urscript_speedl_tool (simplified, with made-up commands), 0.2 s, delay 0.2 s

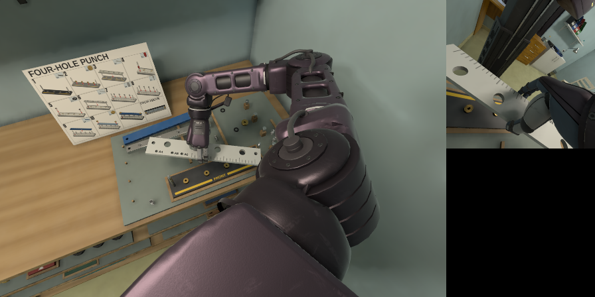R -58 551 309, -1 100 0, -7 0 -100, 55, tips 12 8 105, 19 77 107, 5 74 106, -9 36 47, -18 35 43. Base. Head -48 60. Camera 718, 0 87 49, 100 0 0

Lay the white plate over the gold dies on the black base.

speedl(in_tool([0.043, 0.020, 0.005, 0.00, -0.02, -0.69]), a=5)
rq_move(128)
set_thumb([0.000, 0.000, 0.000])
set_index([0.000, 0.000, 0.000])
set_middle([0.000, 0.000, 0.000])
set_ring([0.000, 0.000, 0.000])
set_little([0.000, 0.000, 0.000])
set_base([0.000, 0.000, 0.00])
set_head([0.00, 0.00])
